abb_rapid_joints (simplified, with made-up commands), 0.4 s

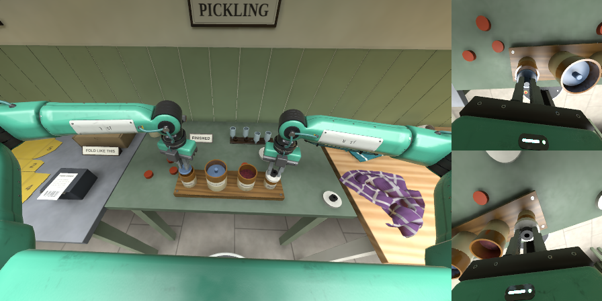R joints 84 46 -90 121 -89 89 -92, 459 -169 111, -10 2 -99, -23 -97 0, 25. L joints 96 46 -98 125 -89 85 -114, 455 166 143, -1 0 -100, -23 -97 0, 13. Torso joints 600. Base. Camera 134 3 589, 67 2 -74, 3 -100 0
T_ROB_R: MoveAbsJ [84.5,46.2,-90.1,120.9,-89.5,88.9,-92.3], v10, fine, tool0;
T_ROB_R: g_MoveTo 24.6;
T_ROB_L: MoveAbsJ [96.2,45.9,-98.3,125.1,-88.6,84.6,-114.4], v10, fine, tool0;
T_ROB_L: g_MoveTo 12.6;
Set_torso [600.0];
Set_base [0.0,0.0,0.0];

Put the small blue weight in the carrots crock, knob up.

T_ROB_R: MoveAbsJ [84.5,46.2,-90.0,120.8,-89.3,89.0,-92.3], v10, fine, tool0;
T_ROB_R: g_MoveTo 37.6;
T_ROB_L: g_MoveTo 8.7;
